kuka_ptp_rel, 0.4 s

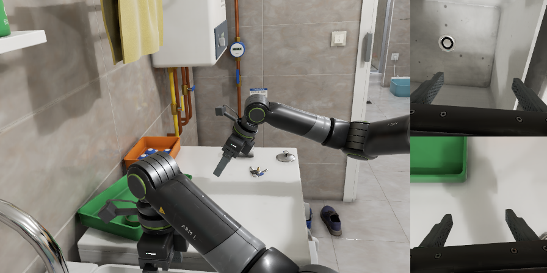R joints 22 58 90 51 -82 16, 580 -539 83, 49 -10 -87, -19 -98 0, 85. L joints 67 -18 52 0 -116 30, 615 -63 97, 0 0 -100, 0 -100 0, 110. Torso joints 680. Camera 433 402 573, 19 -90 -38, -98 -18 -6

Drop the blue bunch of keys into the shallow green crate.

R: PTP_REL {A1 -18.12, A2 18.05, A3 1.87, A4 18.42, A5 17.56, A6 -1.73}
L: PTP_REL {A1 0.04, A2 0.10, A3 -0.17, A4 0.12, A5 0.11, A6 -0.03}
